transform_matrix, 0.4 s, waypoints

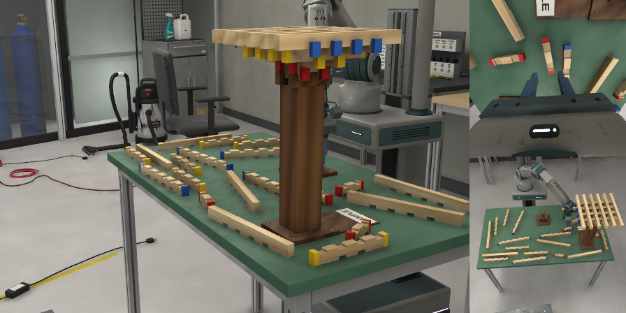R 508 382 885, 0 0 -100, 99 12 0, 40. Base. Camera 1345 1601 1293, -43 -87 -26, -89 45 -1
matrix: -0.120 0.993 0.003 0.508 0.993 0.120 0.003 0.382 0.003 0.003 -1.000 0.885; gripper: 0.040
base: 0.000 0.000 0.000

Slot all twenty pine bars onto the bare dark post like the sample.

matrix: -0.222 0.975 0.005 0.511 0.975 0.222 0.005 0.402 0.004 0.006 -1.000 0.860
